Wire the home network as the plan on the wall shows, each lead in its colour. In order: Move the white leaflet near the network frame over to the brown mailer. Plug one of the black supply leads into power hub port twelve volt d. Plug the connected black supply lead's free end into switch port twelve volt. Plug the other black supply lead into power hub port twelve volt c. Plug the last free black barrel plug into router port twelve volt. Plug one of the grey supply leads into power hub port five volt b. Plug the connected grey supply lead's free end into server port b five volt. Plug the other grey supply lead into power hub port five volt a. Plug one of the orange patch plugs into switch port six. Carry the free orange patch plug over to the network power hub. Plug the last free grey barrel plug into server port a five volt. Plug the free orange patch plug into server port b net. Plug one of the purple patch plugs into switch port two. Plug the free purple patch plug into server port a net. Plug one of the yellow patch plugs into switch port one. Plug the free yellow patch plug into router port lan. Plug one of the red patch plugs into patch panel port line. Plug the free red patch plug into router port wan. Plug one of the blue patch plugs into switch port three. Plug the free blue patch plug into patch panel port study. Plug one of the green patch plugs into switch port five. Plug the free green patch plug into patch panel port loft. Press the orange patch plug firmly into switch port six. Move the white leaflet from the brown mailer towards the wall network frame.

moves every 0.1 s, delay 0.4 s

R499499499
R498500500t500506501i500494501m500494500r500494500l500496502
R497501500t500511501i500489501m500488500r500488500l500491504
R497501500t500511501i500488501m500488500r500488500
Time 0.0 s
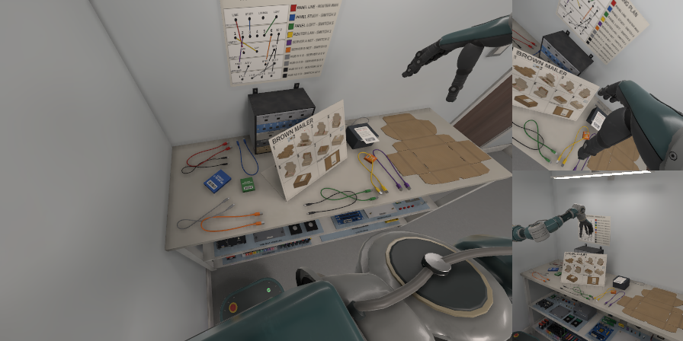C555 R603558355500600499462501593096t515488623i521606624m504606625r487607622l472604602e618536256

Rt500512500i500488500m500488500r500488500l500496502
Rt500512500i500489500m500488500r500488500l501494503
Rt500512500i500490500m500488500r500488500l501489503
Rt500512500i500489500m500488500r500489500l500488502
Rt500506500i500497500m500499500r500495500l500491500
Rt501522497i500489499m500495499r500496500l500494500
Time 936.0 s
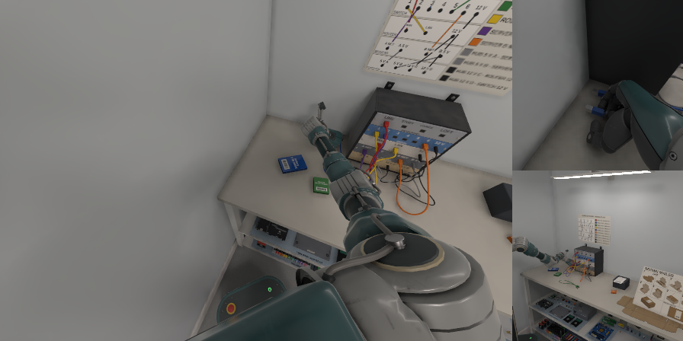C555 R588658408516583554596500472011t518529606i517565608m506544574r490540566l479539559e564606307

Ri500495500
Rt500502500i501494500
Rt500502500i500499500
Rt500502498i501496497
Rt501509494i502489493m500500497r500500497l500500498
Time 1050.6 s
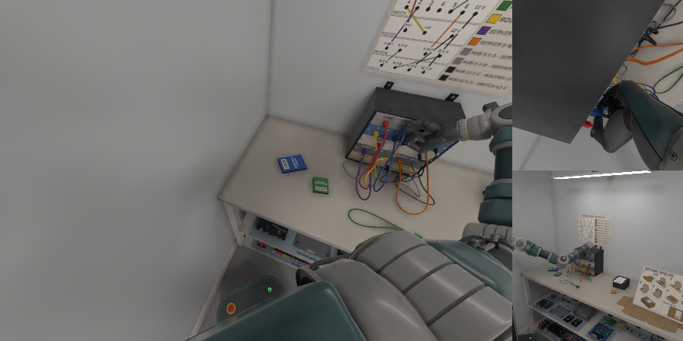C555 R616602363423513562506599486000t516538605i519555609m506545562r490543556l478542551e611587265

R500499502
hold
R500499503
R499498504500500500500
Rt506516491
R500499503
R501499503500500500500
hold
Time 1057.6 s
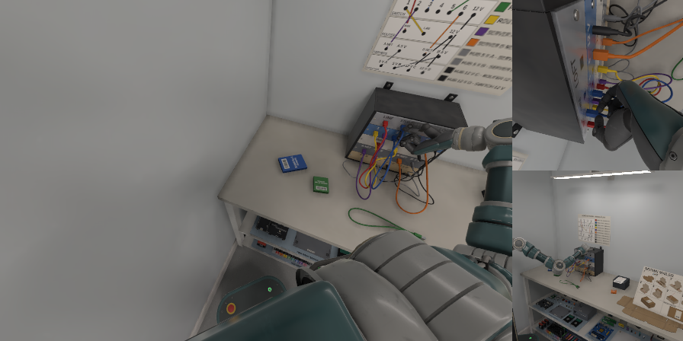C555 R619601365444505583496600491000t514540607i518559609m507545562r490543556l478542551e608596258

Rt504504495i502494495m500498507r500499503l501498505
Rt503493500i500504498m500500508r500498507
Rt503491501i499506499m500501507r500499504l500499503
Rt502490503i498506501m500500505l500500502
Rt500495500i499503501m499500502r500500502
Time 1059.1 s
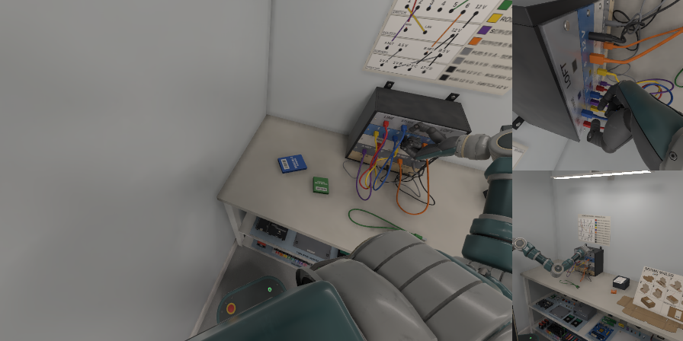C555 R620601359444500583500600500009t518530607i518564608m506544574r490541565l479540559e604601251

R499499499
R499499498t500497500i500503500
R500497490t499492500i499508500
R501495481t498487502i498513500
R503493472t497486506i498516506
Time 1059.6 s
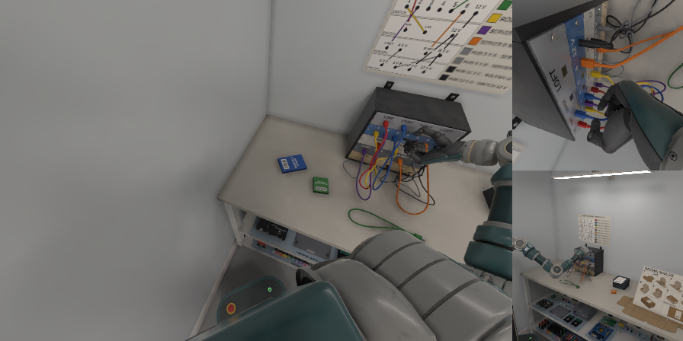C555 R620601355444500583500600500009t518530607i518564608m506544574r490540566l478539560e604602248

R505492466t497485512i498516514e498500479
R507495465501498497500t499484514i499512515
R508498469502496494500t501488510i500506509
R506500479503492490500t502494505i500505504
R504501488503490486500
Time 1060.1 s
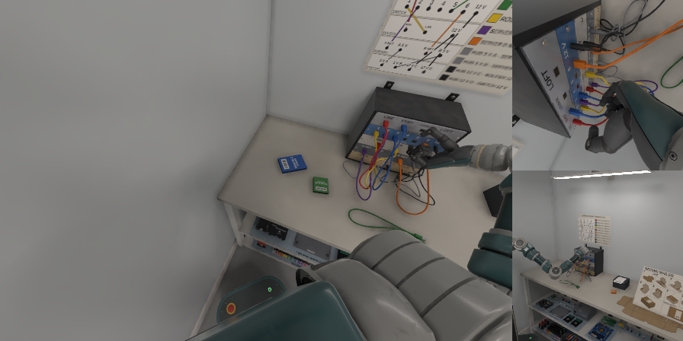C555 R621600349444501583500600500028t516518609i516577610m506544574r490540566l478539560e603602244

R504501491503489484500t501499501i500502500
R505502490503489483500t499499500
R506502487503489483500
R506502485504489484500
R506502484504489484500
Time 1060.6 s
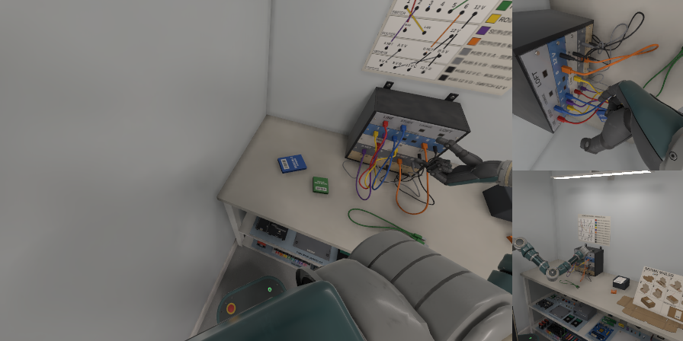C555 R625599335437505578513599504053t516501625i514594626m506544574r490540566l478539560e602602236

R506503484503489484500
R506503485503489483500
R506503485503489484500
R506502485504489484500
R506502484503489484500
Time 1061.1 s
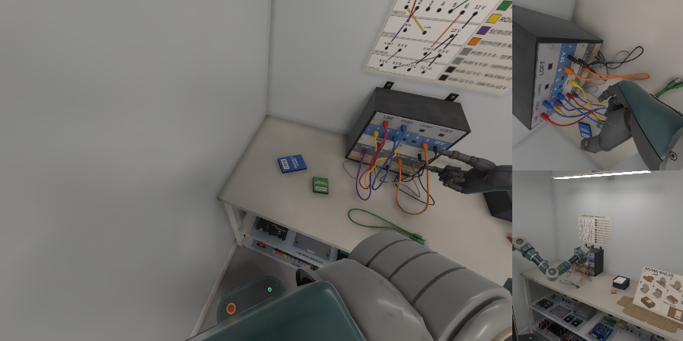C555 R628601328427521565539591515053t515500625i515594625m506544574r490540566l478539560e603599233

R506503484503489483500
R506502485504489483500
R505503486504489484500
R504503486503489484500
R504503487503490484500
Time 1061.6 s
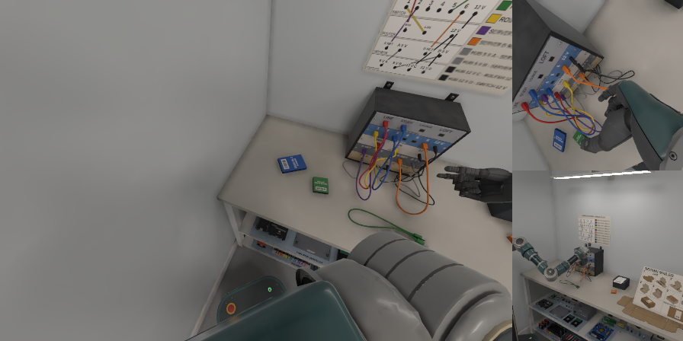C555 R632603319424539552559575530053t515500625i515594625m506544574r490540566l478539560e603598228

R504503488504489484500
R504505489504489484500
R504506489503489483500
R504508488503489483500
R505510486503489484500
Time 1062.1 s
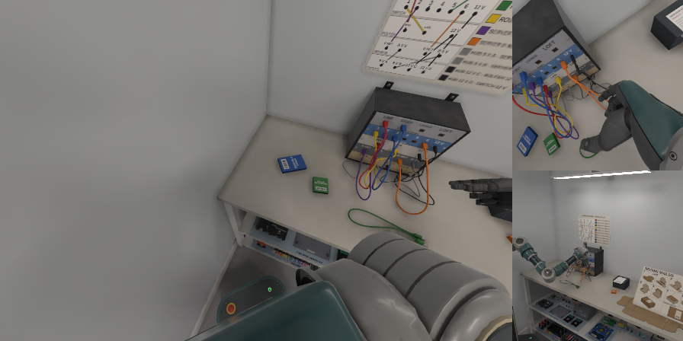C555 R635606312429558540570554547053t515500625i515594625m506544574r490540566l478539560e601598223

R507516484504489484500
R509521482504489484500
R510527483503490484500
R510529485503490484500
R509531487503489483500
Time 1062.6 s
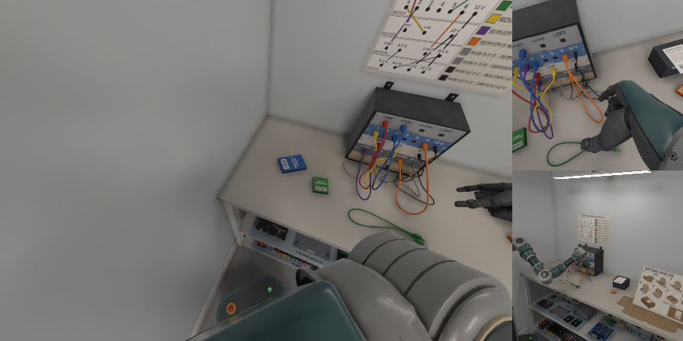C555 R639610305441575531571529564053t515500625i515594625m506544574r490540566l478539560e598599217

R509531488504489483500
R508531488504489484500
R508530489503489484500
R506528491502491486500
R505525493502493489500
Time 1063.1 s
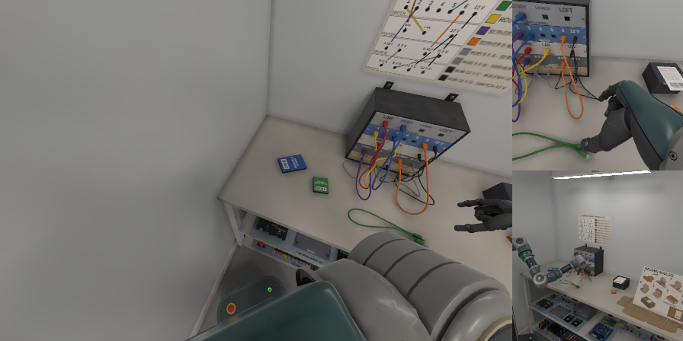C555 R645624296459587527563506578053t515500625i515594625m506544574r490540566l478539560e590605213

R502521496
R500517499
R499509500
hold
hold
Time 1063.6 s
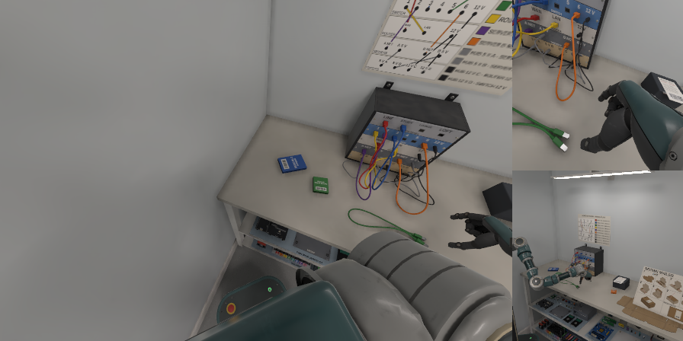C555 R650639291477594526548487587053t515500625i515594625m506544574r490540566l478539560e584610212

R498499501
hold
R498500502
R498500502
hold
hold
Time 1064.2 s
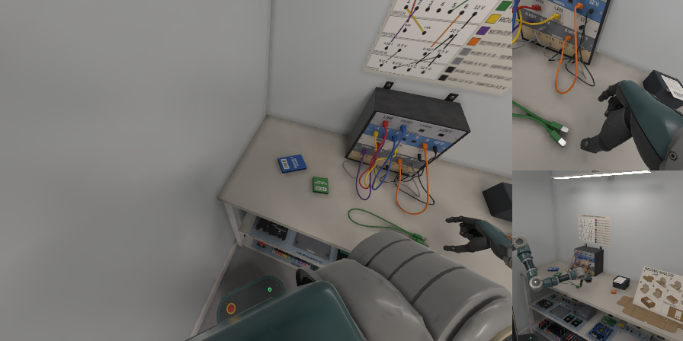C555 R650644291478594527547486587053t515500625i515594625m506544574r490540566l478539560e582612213

hold
R497503502499504499500
R495506503499510498500
R493510503498515497500
R493511503498517497500
R493512504498514498500
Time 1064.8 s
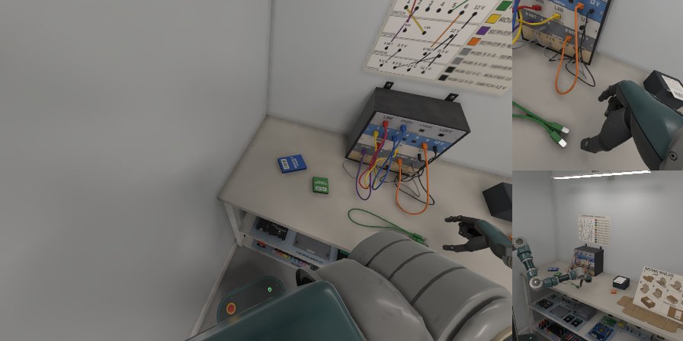C555 R650644291478594527547486587053t515500625i515594625m506544574r490540566l478539560e582612213

R492511505499509498500
R491508505
R490506504
R489502501500501500500
R487501498
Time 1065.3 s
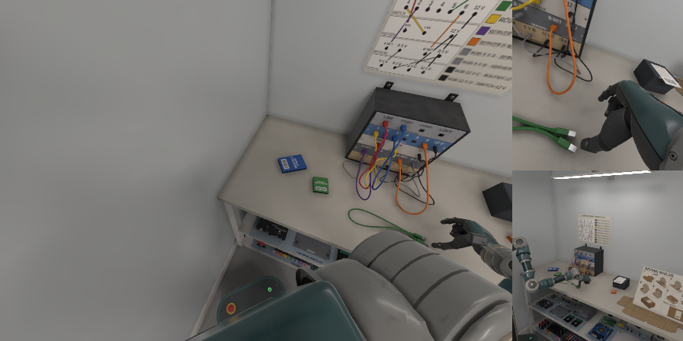C555 R648649293488595528565487575053t515500625i515594625m506544574r490540566l478539560e574617212

R485500495500500500500
R484500494
R483500495
R482500497
R480500498
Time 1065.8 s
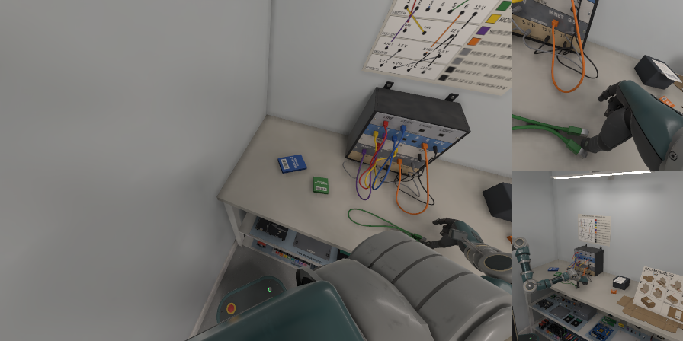C555 R643651293490596528568486572053t515501625i515594625m506544574r490540566l478539560e569620211

R479500499t500499500
R478500501
R477500503
R477500505e490499493
R477500506e494495488
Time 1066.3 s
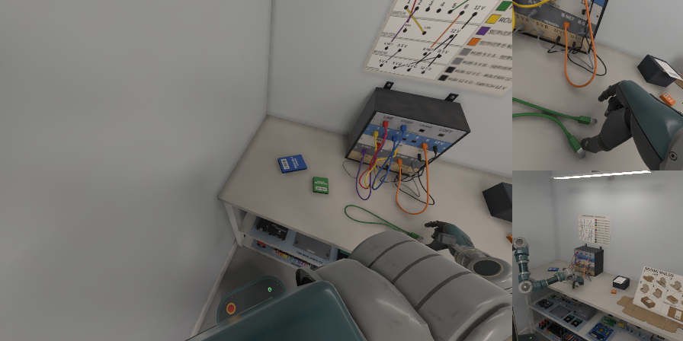C555 R635651291490596528568486572053t515501625i515594625m506544574r490540566l478539560e562620208

R478500506e498492486
R479497506e500491487
R485489508e509488488
R492480509e517487490
R497479508e518490495
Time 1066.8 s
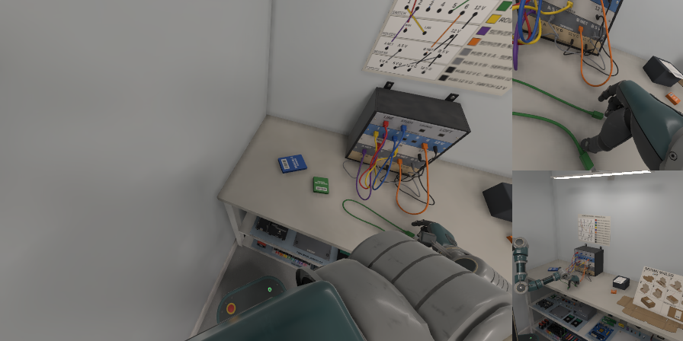C555 R624651293490596528568486572054t515500625i515594625m506544574r490540566l478539560e556620204

R499483506
R499490504
R499496501
hold
hold
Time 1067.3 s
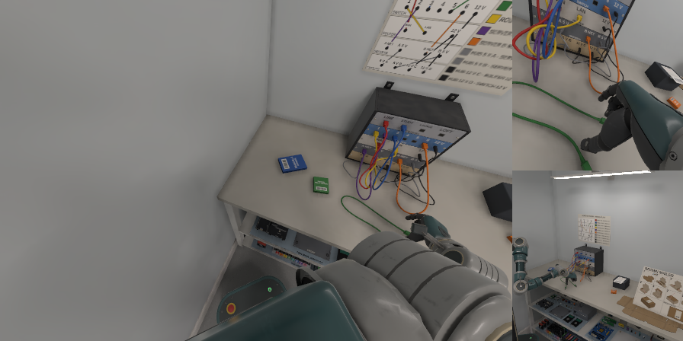C555 R618645296490596528568486572054t515500625i515594625m506544574r490540566l478539560e560615198

hold
hold
hold
R500500500
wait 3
R494497502500496501500t500504499i500495497
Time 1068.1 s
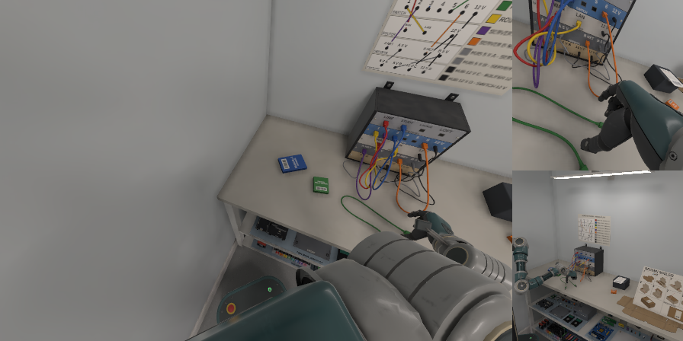C555 R618643297490595528568486572054t515500625i515594625m506544574r490540566l478539560e561614198

R488494503499491503500t500507495i500489489
R484491504499487504500t500511488i501487483
R482489505499484505500t501511484i502491486
R480489505498483506500t500504491i501497493
R480489505498483506500t500504493i500499498
R480489505499483506500t500505498i500496499m500500499r500500499l501500499
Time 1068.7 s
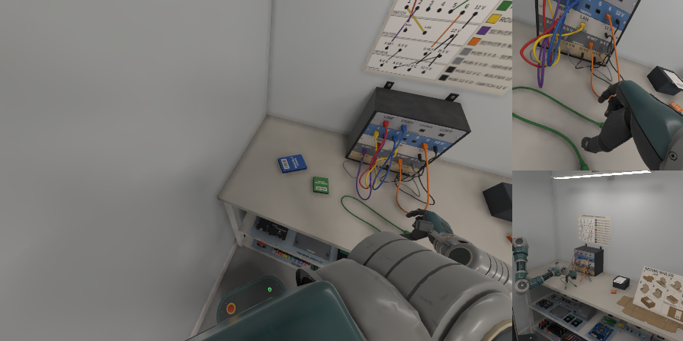C555 R616642297486595527564488576046t515505623i515586621m506544574r490540566l478539560e563613197

R480489505499483506500t500501498i500499500m499500500r500501500l501500500
R480489505498483506500t500503499i500497500m499500500
R480489506498484506500t501500499i500502500m500500501e516500513
R483491505499486505500e509507515
R487493504500490504500t500499500e505508514
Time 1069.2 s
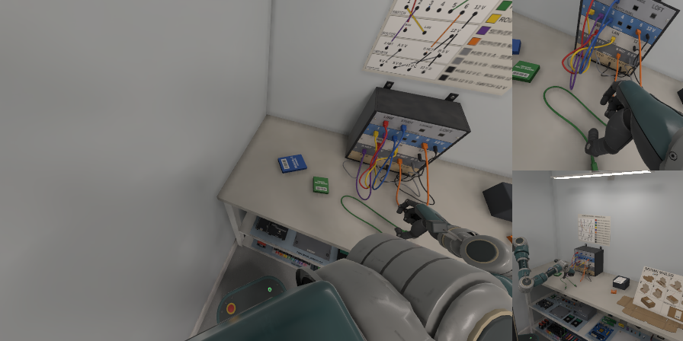C555 R606636299471594518540495592029t516517607i516576607m506544574r490540566l479539559e574605196

R492496502499494502500e504504508
hold
hold
hold
B498497498
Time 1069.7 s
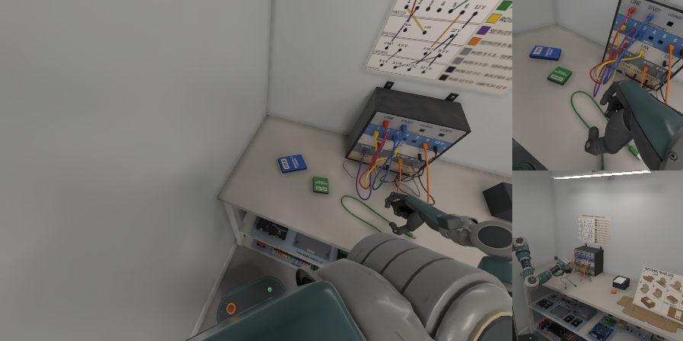C555 R597632301459591507516499599028t516518606i516577607m506544574r490541566l479539559e580605201

B491489493
B481478487
B472467480
R503500498501500501500 B466459476
B464457474
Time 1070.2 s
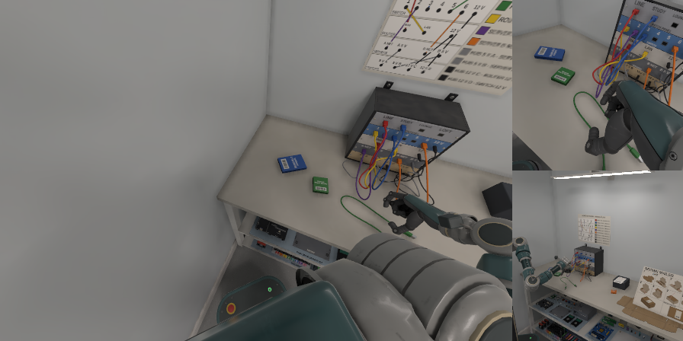C555 R597631301458591506514500599028t516517607i516577607m506544575r490541566l479539559e581605202

B466460476
R496499499 B472467480
B481477486
B492490493
hold
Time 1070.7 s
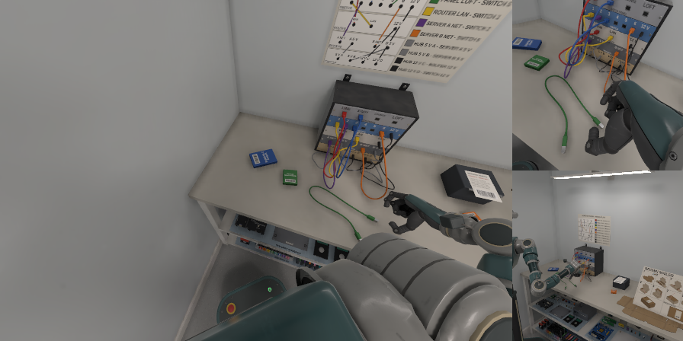C555 R597631301457590506514500599028t516517607i516577607m506544575r490541566l479539559e578605204

hold
hold
hold
hold
hold
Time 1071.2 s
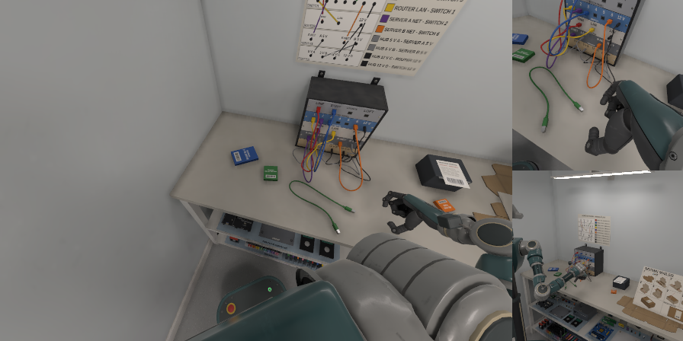C555 R596631301458590506514499599028t516517607i516577607m506544575r490541566l479539559e580606202

hold
hold
hold
R496500501500495500500t501505500i500496501
R494501502500490500500t502510500i501491501
